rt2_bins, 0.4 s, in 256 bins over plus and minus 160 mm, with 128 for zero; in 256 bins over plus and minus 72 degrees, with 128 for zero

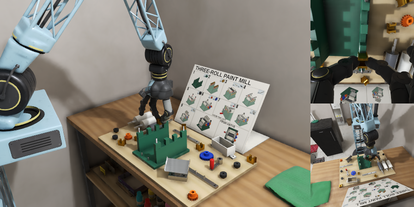R 590 69 142, 0 5 -100, -20 98 5, 11, tips 0 -18 176, 30 95 176, 0 16 177, -30 96 176. Base. Camera 84 -971 720, 39 83 -41, 89 -45 -6

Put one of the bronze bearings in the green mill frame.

0 128 128 126 128 128 128 255 128 128 128 128 128 128 128 128 128 128 128 128 128 128 128
